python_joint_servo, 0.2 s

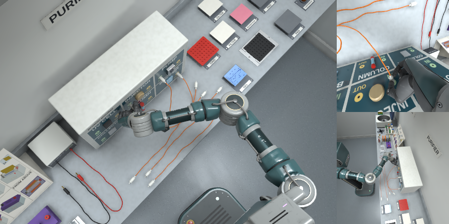R joints 77 15 -83 79 47 -77 -63, 680 7 197, 75 -47 -46, -9 62 -78, 6, tips 19 31 107, 19 59 109, 7 46 62, -10 43 56, -22 42 50. Torso joints 795. Base. Camera 292 161 1483, 20 -19 -96, -66 -76 1
arm.servo_j([1.347, 0.255, -1.444, 1.373, 0.816, -1.345, -1.093])
arm.gripper.move(0.006)
arm.move_thumb(0.019, 0.031, 0.107)
arm.move_index(0.019, 0.059, 0.109)
arm.move_middle(0.007, 0.046, 0.062)
arm.move_ring(-0.010, 0.043, 0.056)
arm.move_little(-0.022, 0.042, 0.050)
torso.move(0.795)
base.move(0.000, 0.000, 0.000)

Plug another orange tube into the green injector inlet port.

arm.servo_j([1.342, 0.311, -1.470, 1.475, 0.778, -1.304, -1.081])
arm.gripper.move(0.012)
arm.move_thumb(0.018, 0.026, 0.106)
arm.move_index(0.018, 0.065, 0.108)
arm.move_middle(0.007, 0.045, 0.066)
arm.move_ring(-0.010, 0.041, 0.059)
arm.move_little(-0.021, 0.041, 0.054)
